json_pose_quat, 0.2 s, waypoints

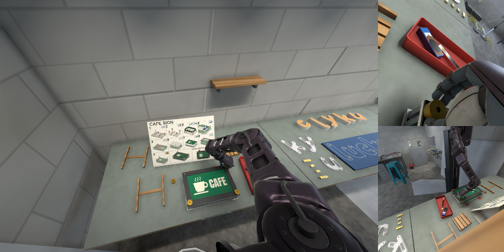R 407 -437 893, 0 0 -100, -58 -82 0, 24, tips 12 21 104, 20 57 105, 5 58 105, -8 34 49, -18 34 44. Base. Head -28 42. Camera 126 -42 1605, 66 -34 -67, -47 -89 0
{"arm": {"position": [0.407, -0.437, 0.893], "rotation": [0.002, 0.953, -0.302, 0.000], "gripper": 0.024, "thumb": [0.012, 0.021, 0.104], "index": [0.020, 0.057, 0.105], "middle": [0.005, 0.058, 0.105], "ring": [-0.008, 0.034, 0.049], "little": [-0.018, 0.034, 0.044]}, "base": [0.000, 0.000, 0.000], "head": [-0.484, 0.732]}

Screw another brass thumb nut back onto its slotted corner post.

{"arm": {"position": [0.405, -0.436, 0.893], "rotation": [-0.001, 0.997, -0.074, 0.000], "thumb": [0.012, 0.022, 0.104], "index": [0.020, 0.058, 0.105]}}
